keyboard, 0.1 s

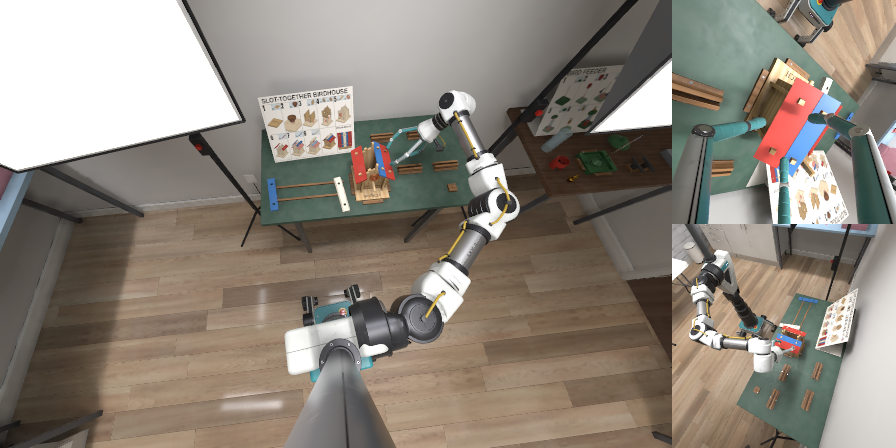R 251 819 626, -56 83 -6, -82 -56 -7, 78, tips 0 -38 200, 42 25 203, -42 25 203. Base. Camera 997, 0 93 36, 100 1 0

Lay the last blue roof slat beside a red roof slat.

> a3 r7 z4 thumb 0 3 0 index 15 8 -2 middle -15 8 -2
